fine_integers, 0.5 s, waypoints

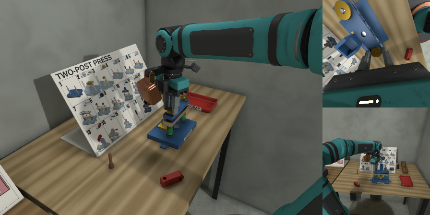R 370 -263 139, 0 -1 -100, -79 61 0, 33. Camera 245 383 530, 20 -84 -51, -97 -24 1
36992,-26321,13945,13858,-28172,74,3286

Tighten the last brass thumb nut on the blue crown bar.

36974,-26339,13943,19877,-24333,-36,1886
